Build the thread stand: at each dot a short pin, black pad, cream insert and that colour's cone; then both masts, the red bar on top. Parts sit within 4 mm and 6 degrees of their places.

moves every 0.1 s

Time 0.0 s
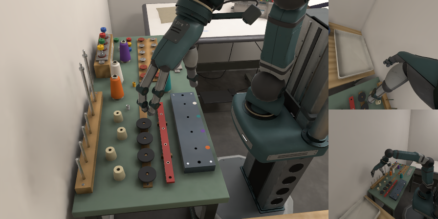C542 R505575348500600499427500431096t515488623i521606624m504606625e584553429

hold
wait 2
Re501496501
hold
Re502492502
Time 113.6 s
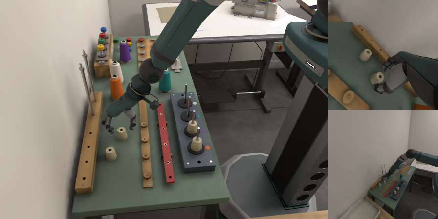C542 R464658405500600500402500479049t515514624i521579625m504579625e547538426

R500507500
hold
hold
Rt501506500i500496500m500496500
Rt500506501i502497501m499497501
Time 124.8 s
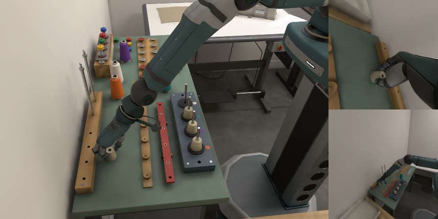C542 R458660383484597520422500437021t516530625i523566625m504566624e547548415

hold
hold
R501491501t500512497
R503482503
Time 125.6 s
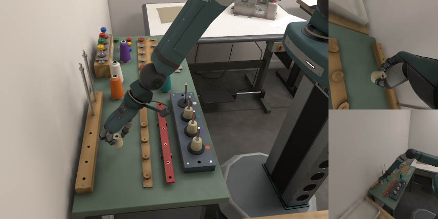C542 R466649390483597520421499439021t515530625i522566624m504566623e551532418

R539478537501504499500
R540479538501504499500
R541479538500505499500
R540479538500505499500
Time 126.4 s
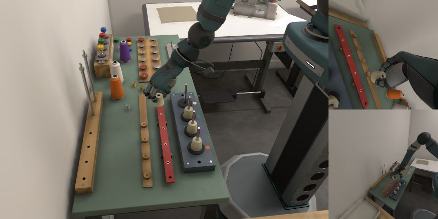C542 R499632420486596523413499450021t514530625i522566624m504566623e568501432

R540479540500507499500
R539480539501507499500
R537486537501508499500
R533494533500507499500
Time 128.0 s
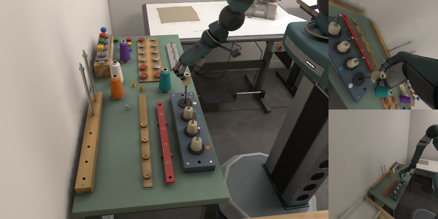C542 R521628441492596525407502464021t514530625i522566624m504566623e579492442

R499512500
R500517500
R500523500
R500528500
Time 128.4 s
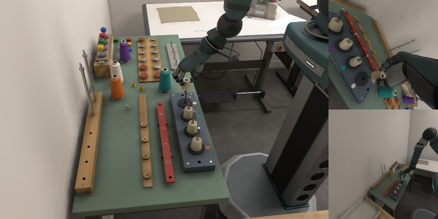C542 R521635441493597525407502464021t514530625i522566624m504566623e572497442

R500530500
R500530500
R500528500
R500523500
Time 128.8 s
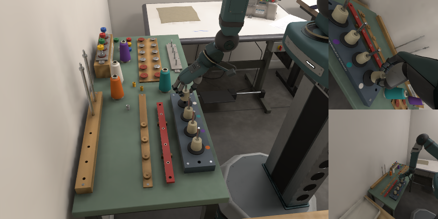C542 R521647441493597525407502464021t514530625i522566624m504566623e562507442

R500516500
hold
R500502500
hold
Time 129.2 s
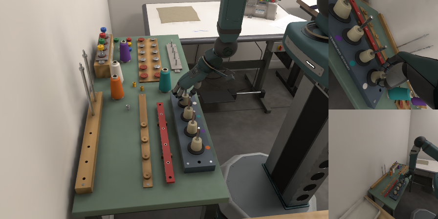C542 R521652441493597525407502464021t514530625i522566624m504566623e558511442

hold
Rt501509498i500496499m500496499
Rt500503500i500499500m500499500
Rt500499500i500501500m500501500
Rt500497500i500503500m500503500
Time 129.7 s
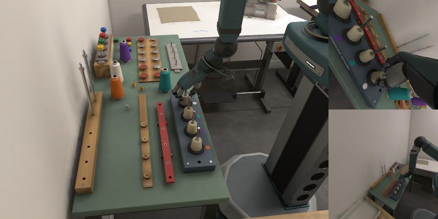C542 R521651441493597525407502464023t514528625i523566624m504567623e559511442

Rt500495499i500505500m500505500
Rt501486499i499513501m500513501
Rt501489499i499509501m500509501
Rt501493500i499504501m500504501
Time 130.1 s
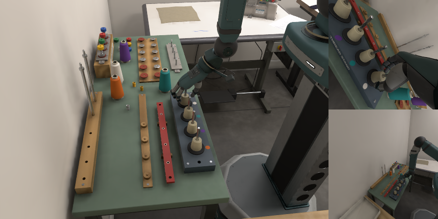C542 R521652441493597525407502464045t515517624i522577625m504578624e558511442

Rt500499500m500499501
Ri499500500m500499501
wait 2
R500491500t500492500i500508500m500508500
R500482500i500508500
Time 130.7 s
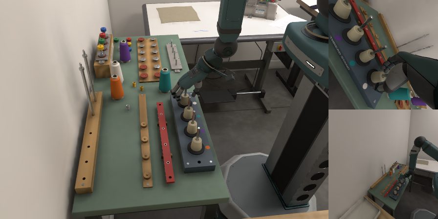C542 R521650441493597525407502464049t515515624i521579625m504579625e559510442

R501473500
R500469500
R494467502499501500500m500501500
R487469504499503500500
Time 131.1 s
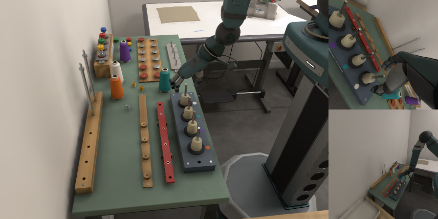C542 R520638441492597525406502465061t515509624i521585625m504585625e569500442

R473474508497506499500
R459480512495509499500
R450486515495511499500
R448490516494511500500
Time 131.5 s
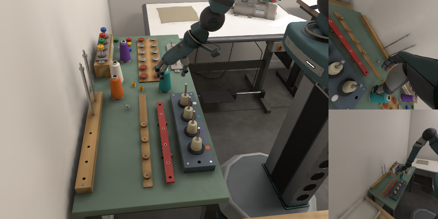C542 R505630445496598520403501476062t515508624i521585625m504585625e572497444

R447494516494511500500
R447497517494511500500
R447501517494510501500
R447503517494510501500
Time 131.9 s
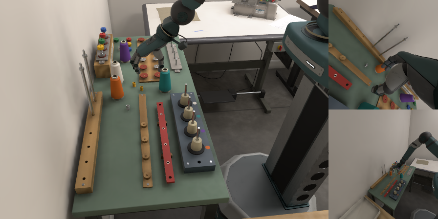C542 R484628451499599512400500491062t515508624i521585625m504585625e565504447

R448507516494510501500
R449510516494510501500
R452514515495509501500
R457514514495508501500
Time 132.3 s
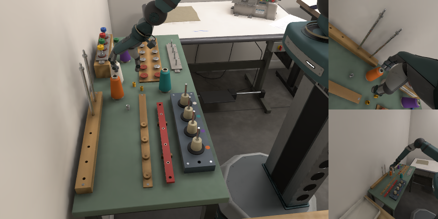C542 R463632457501600504400500505062t515508624i521585625m504585625e554518451

R467512510496506501500
R478508507498504501500
R490504503499502501500
R497501501
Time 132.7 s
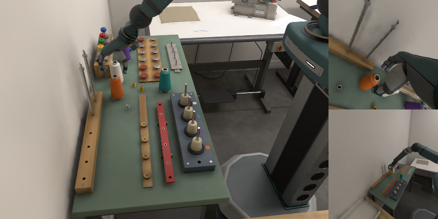C542 R453636460501600500401501512062t515508624i521585625m504585625e549527452

hold
hold
R500509500
R499517500
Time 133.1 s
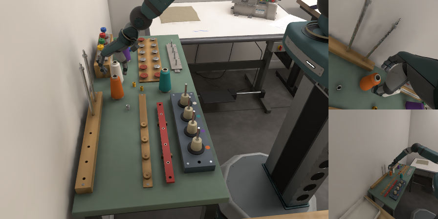C542 R453638460500600500401500512062t515508624i521585625m504585625e549528452

R500522500
R500522500
R500520500
R500518500
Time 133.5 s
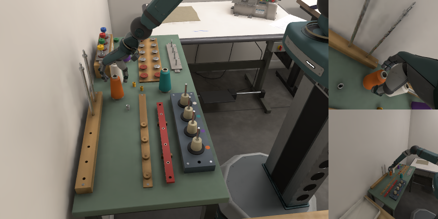C542 R452646460500600500401500512062t515508624i521585625m504585625e547534453

R500511500
hold
hold
hold
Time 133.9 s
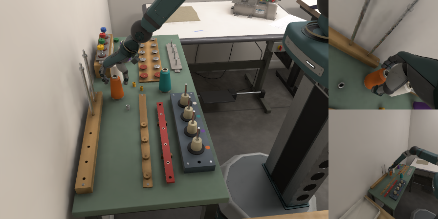C542 R452648460500600500401500512062t515508624i521585625m504585625e546536453

Rt502511500i501495500m500496500
Rt500508501i502497501m499497501
Rt500510500i502493500m499493499
Rt501510500i501493500m500493499
